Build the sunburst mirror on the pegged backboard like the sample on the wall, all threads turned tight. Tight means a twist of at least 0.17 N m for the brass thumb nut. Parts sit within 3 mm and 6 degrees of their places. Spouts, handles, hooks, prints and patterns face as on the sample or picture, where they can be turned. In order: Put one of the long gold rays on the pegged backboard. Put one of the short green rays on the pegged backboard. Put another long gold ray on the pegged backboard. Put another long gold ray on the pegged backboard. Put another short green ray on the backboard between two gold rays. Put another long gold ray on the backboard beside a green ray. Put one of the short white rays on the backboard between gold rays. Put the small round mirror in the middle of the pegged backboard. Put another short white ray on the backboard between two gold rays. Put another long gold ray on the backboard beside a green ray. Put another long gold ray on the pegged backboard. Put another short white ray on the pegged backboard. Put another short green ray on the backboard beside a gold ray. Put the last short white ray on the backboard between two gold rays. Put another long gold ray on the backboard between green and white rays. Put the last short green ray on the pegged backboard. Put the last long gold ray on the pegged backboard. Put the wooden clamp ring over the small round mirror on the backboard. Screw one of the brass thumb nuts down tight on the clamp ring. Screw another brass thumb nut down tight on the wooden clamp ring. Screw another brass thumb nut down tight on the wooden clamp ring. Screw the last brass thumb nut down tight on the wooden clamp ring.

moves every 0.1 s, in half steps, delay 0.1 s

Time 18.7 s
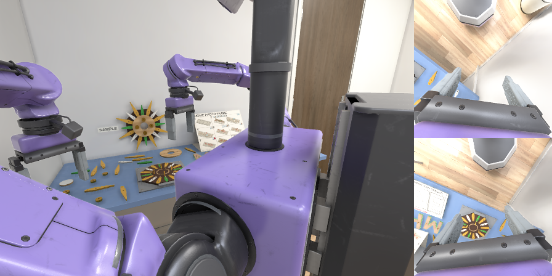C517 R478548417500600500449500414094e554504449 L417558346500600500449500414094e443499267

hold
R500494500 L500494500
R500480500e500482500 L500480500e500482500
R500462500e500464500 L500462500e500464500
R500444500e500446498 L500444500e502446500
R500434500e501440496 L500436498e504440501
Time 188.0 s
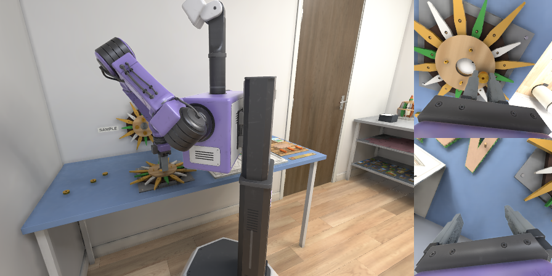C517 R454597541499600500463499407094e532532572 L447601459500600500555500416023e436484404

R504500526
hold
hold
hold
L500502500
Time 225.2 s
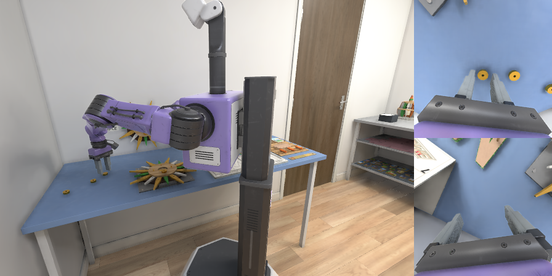C517 R455597544500600500463500407094e534532571 L369610470500600499459499409036e417525409

hold
hold
hold
L500500498500500500464
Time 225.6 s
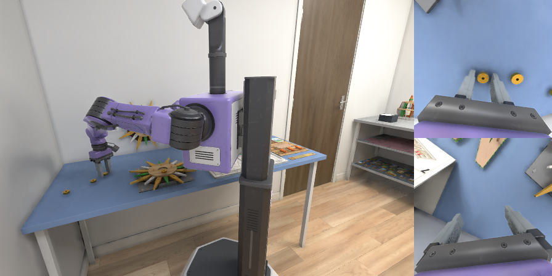C517 R455597544500600500463500407094e534532571 L369612470499600500459499409036e417526409

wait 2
L500500500
L500498500
L500484500
L500466500
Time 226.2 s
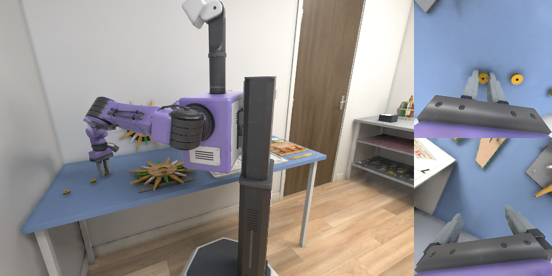C517 R455597544500600500463500407094e534532571 L370612470499600500459499409023e417526409

L500450500
L500448500e499478487
L500462500e500484492
hold
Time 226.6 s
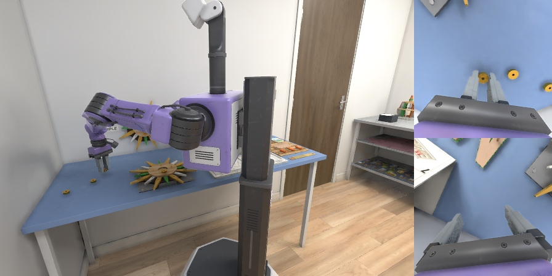C517 R455597544500600500463500407094e534532571 L369605470499600500459499409023e417522407

hold
L500498500
hold
hold
L504484501500496500500
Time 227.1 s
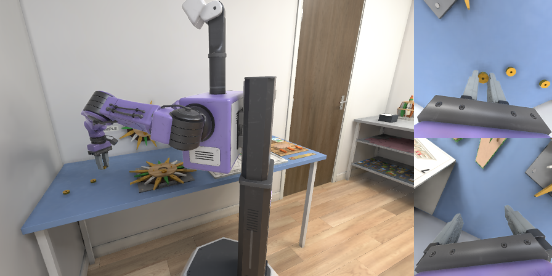C517 R455597544500600500463500407094e534532571 L369604470499600499459499409023e417521407

L512472501500488500500
L546468504500476500500
L584478509500466500500
L616488514500460500500e516430485
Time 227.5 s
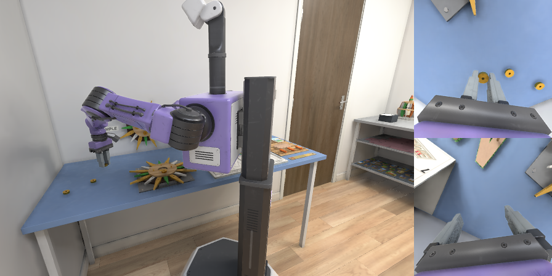C517 R455597544500600500463500407094e534532571 L375600471499600500469499405023e418515406

L634496516500456498500
L640498518500454498500
L642500516500452498500
L642500516500452498500e544434524
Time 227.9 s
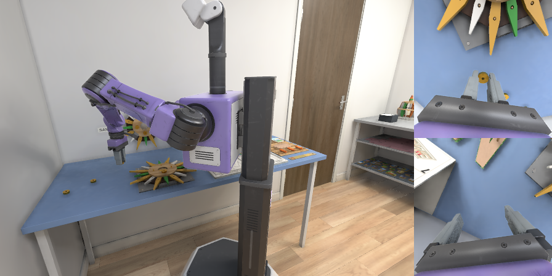C517 R455597544500600500463500407094e534532571 L396599474499600500493500400023e423503406

L642500516500452498500e548440532
L642500516500452498500e553444537
L640500516498452498500e560446543
L638500515498454498500e565450546
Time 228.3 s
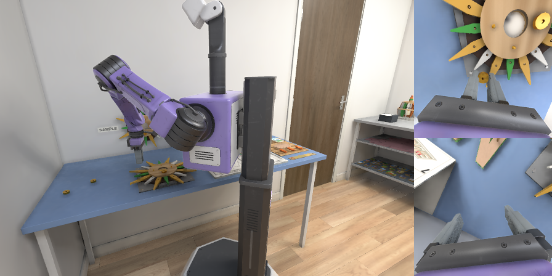C517 R455597544500600500463500407094e534532571 L422599477500600500524500403023e431493411

L628502515500456500500e565458546
L600508513500470500500
L566512507500482500500
L534512504
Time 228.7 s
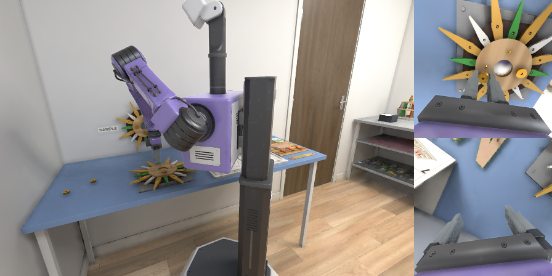C517 R455597544500600500463500407094e534532571 L437600479499600499539500408023e441488418

hold
hold
hold
hold
L500500500
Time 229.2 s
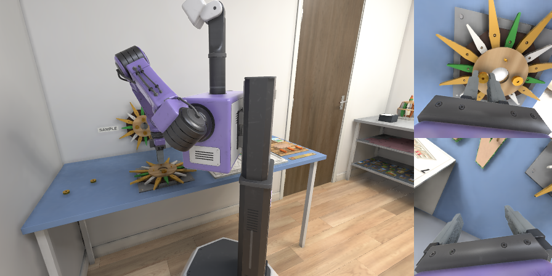C517 R455597544500600500463500407094e534532571 L439601479500600500540500408023e441488419

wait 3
L500504500
L500506500500502500500
L500510500
L500510500
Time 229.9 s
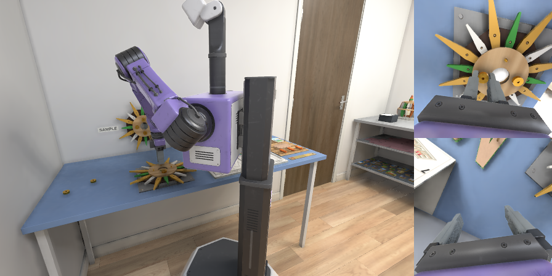C517 R455597544500600500463500407094e534532571 L439602479500600499539500408023e441488419

L500510500
L500510500
hold
hold
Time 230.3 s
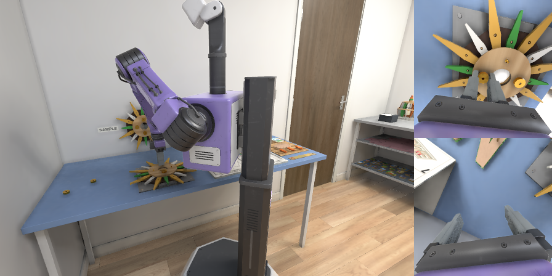C517 R455597544500600500463500407094e534532571 L439604479500600500539500408023e441489420

hold
L500502500
L500504498500508500504
L500506498500544500500
L500506498500588500500e460526478
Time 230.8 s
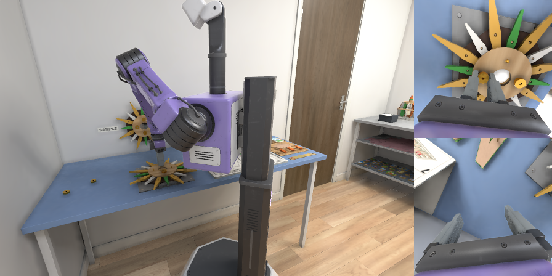C517 R455597544500600500463500407094e534532571 L439604479499600500534500406023e441489420

L500506498500622500500
L500506498500638500500e440546466
L500506498500642500500
L500506498500644500500e444554467
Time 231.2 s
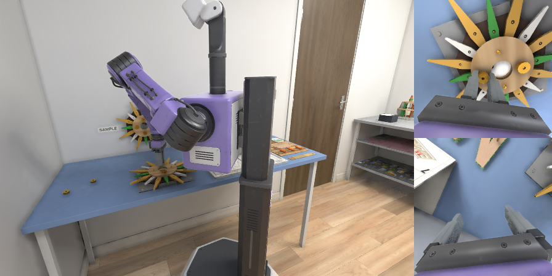C517 R455597544500600500463500407094e534532571 L439604479499600500466500406023e432495415

L500506498500644500500
L500506498500646500500e451558470
L500506498500644500500
L500506498500644500500e459560472
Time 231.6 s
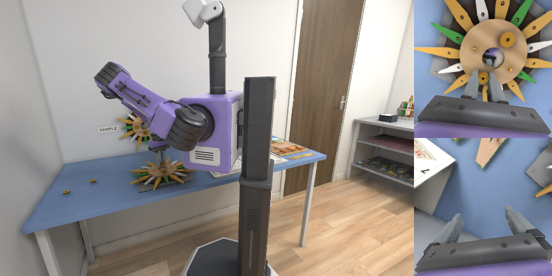C517 R455597544500600500463500407094e534532571 L439604479499600500413500450023e425503410

L500506498500644500500
L500506498500644500500e467562476
L500506498500644500500
L500506498500644500500e474558478
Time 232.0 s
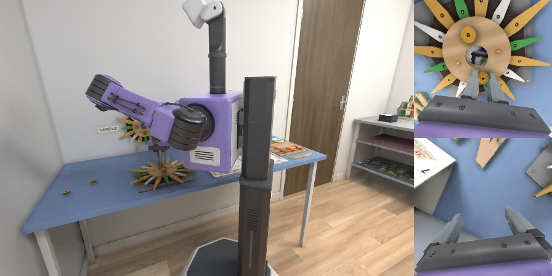C517 R455597544500600500463500407094e534532571 L439604479500600500407500537023e419512406

L500506498500646500500
L500506498500646500500e481560483
L500506500500646500500
L500506500500644500500e485558484
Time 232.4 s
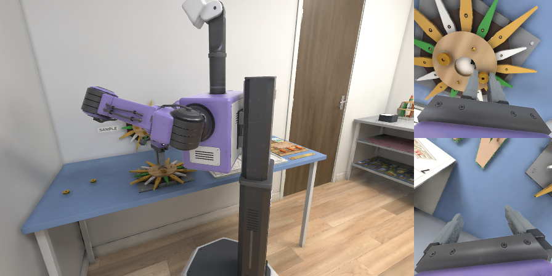C517 R455597544500600500463500407094e534532571 L439604479500600500453500588023e416520403

L500506500502644500500
L500506500502644500500e491554488
L500506500502644500500
L500506500502644500500e494554490
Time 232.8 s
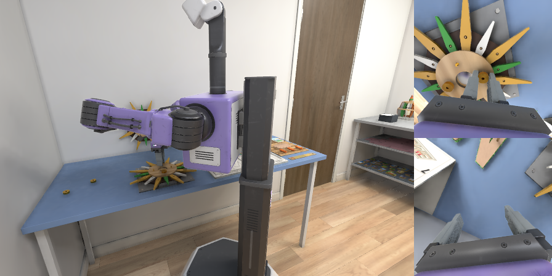C517 R455597544500600500463500407094e534532571 L439604479500600500530500595023e415528402

L500506500502644500500
L500506500500644498500e496554489
L500506500500644498500
L500506500500644498500e500552492
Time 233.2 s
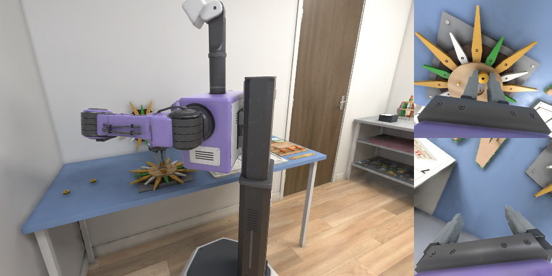C517 R455597544500600500463500407094e534532571 L439604479500600499589500545023e414535400

L500506500502644498500
L500506500500638498500e502546492
L500506500500600498500
L500506500500556498500
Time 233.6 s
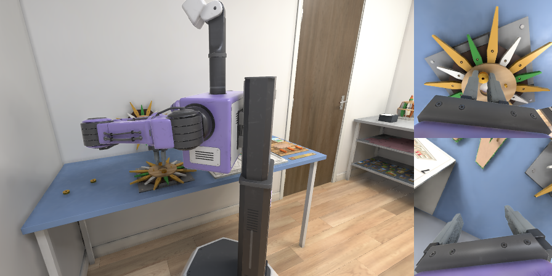C517 R455597544500600500463500407094e534532571 L439604479500600499595500469023e414541400

hold
L500506500500506498500
hold
hold
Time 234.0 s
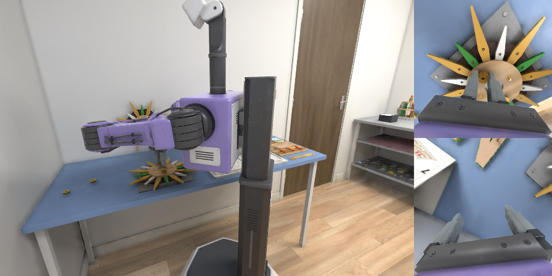C517 R455597544500600500463500407094e534532571 L439604479500600499589500455023e414542399

hold
L500506500500498498510
L500506500500498498509
L500504500
L500496500500494500500
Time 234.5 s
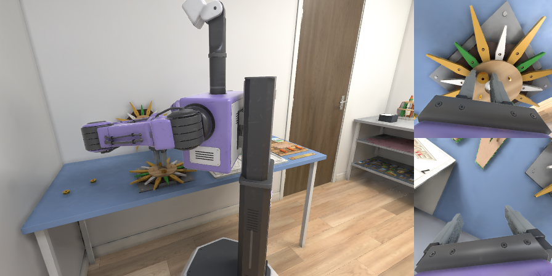C517 R455597544500600500463500407094e534532571 L439605479500600499589500455032e414543399

L500494498500460500500e498490498
L500496498500416500500
L500498500500382500500e498468502
L500500500500366500500
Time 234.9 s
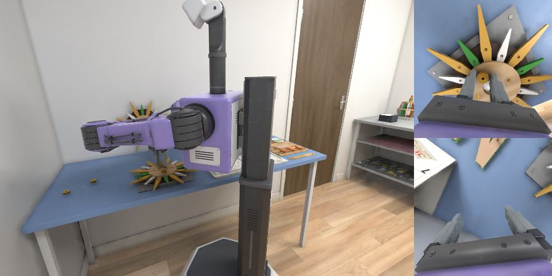C517 R455597544500600500463500407094e534532571 L439604479500600500598500480032e414539399

L500500500500362500500e499458506
L500500500500362500500e501458506
L500500500500360500500
L500498500500360500500e503460507
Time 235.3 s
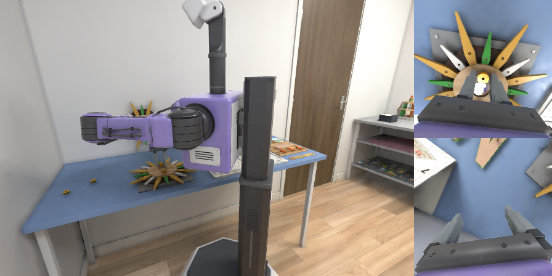C517 R455597544500600500463500407094e534532571 L439604479500600500585500553032e414533400

L500500500500360500500
L500500500500362500500e506458510
L500500500500362500500
L500500500500362498500e509456512
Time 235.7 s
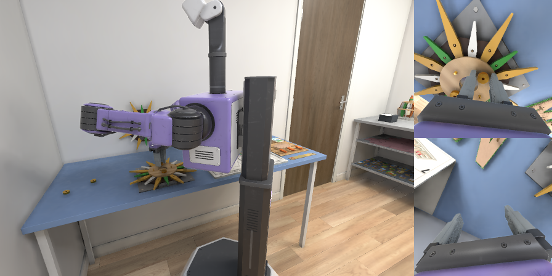C517 R455597544500600500463500407094e534532571 L439604479500600500523500597032e415525402

L500500500500360498500
L500500500500360498500e512456511
L500500498498360500500
L500498498498362500500e517454516
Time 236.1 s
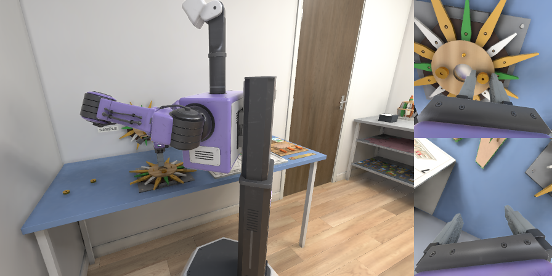C517 R455597544500600500463500407094e534532571 L439604479500600501448499585032e417518404

L500498500498362500500
L500500500500362500500e521454517
L500500500500362500500
L500500500500362500500e528452521
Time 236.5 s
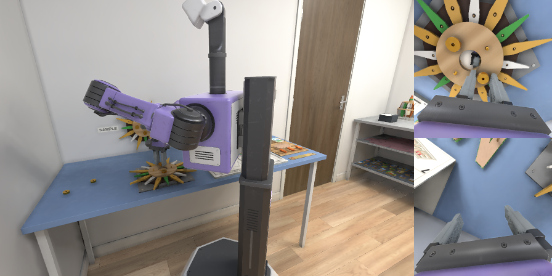C517 R455597544500600500463500407094e534532571 L439604479500600500403500525032e421510407

L500498500500360500500
L500500500500360500500e533452524
L500500500500360500500
L500500498500362500500
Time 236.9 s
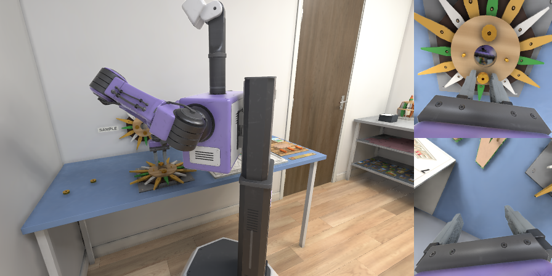C517 R455597544500600500463500407094e534532571 L439604479499600500414499450032e426501411

L500500498500362500500e545454529
L500500500500362500500
L500500500500362498500
L498498500500368500500e551462530
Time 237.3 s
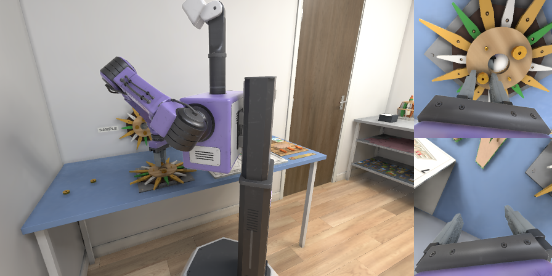C517 R455597544500600500463500407094e534532571 L439604479499600500474499404032e434494417

L498498500500406500500
L500498500500456500485
L500500500500528500500
L500500498500586500500
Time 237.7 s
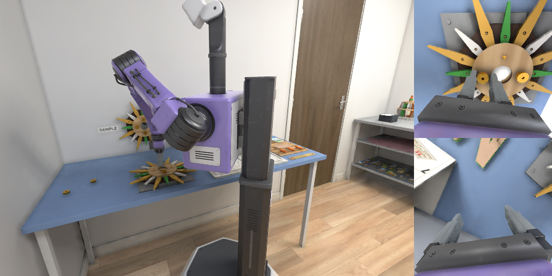C517 R455597544500600500463500407094e534532571 L439604479500600499522500402023e438491419

L500500498500626500500e448538467
L500500500500640500494
L500500500500644500500e441554462
L500500500500644500500
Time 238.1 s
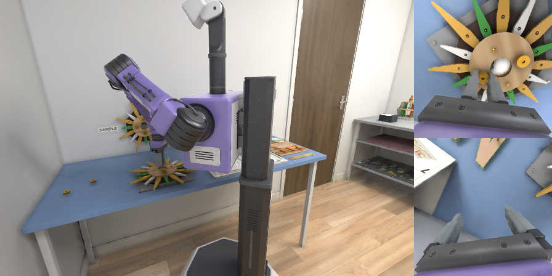C517 R455597544500600500463500407094e534532571 L439604479499600500450499414023e430497414

L500500500500644500500
L500500500500644498500e458554470
L500500500500642498500
L500500500500642500500e462558471
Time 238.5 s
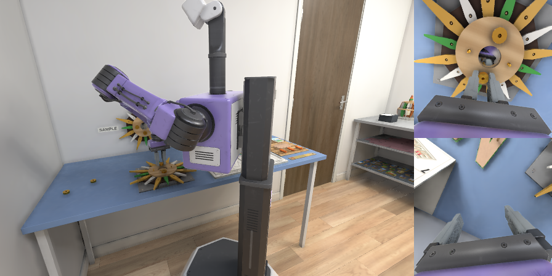C517 R455597544500600500463500407094e534532571 L439604479499600500406499467023e423505409

L500500500500642500500
L500500498500644500500e470560477
L500500498500644500500
L500500498500644500500e478556479
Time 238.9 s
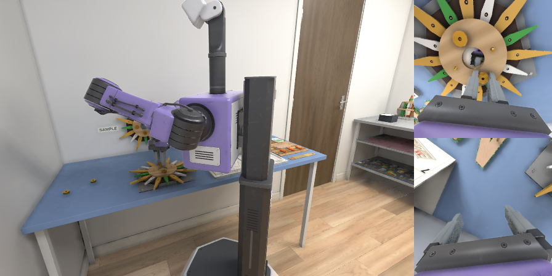C517 R455597544500600500463500407094e534532571 L439604479500600500410499544023e418514405

L500500500500644500500
L500500500500644500500e484554482
L500502500500642500500
L500502500500642500500e488552483
